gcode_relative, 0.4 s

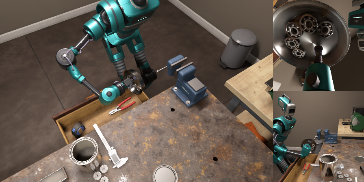R 382 -214 55, -17 98 -6, -88 -12 47, 0. Camera 961 -589 896, -49 32 -81, 55 84 0

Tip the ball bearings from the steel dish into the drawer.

G91 G1 X1.1 Y-5.7 Z-0.7 A14.0 B2.6 C0.6 S0.0
